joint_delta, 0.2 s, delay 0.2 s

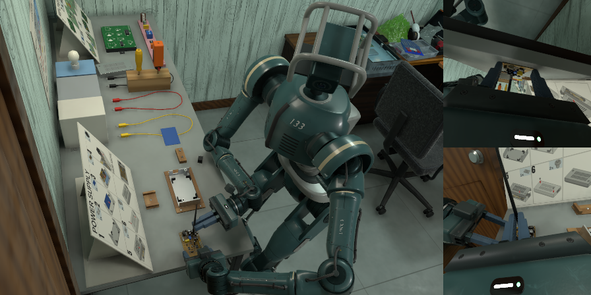R joints 33 1 -85 99 -46 -88 -100, 434 101 75, 98 8 -17, 8 -100 0, 6. L joints 64 54 -87 87 131 -55 92, 456 159 16, -7 -78 -62, 100 -9 0, 61. Torso joints 361. Base. Camera 778 715 1129, -38 -60 -70, -90 42 12

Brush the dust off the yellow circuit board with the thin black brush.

R514509518499517517496494 L500500500500500501500490 B500500500
